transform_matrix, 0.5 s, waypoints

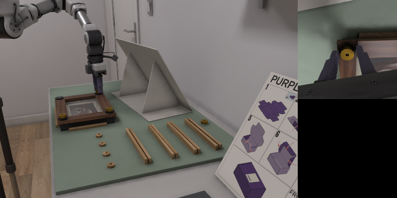R 576 -76 73, 0 0 -100, 21 -98 0, 36. Base. Camera 409 -1378 456, 28 91 -32, 95 -30 -4
matrix: 0.978 0.206 0.002 0.576 0.207 -0.978 -0.004 -0.076 0.001 0.004 -1.000 0.073; gripper: 0.036
base: 0.000 0.000 0.000

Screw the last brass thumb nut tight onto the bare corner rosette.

matrix: 0.471 0.882 0.004 0.576 0.882 -0.471 0.000 -0.076 0.002 0.003 -1.000 0.073
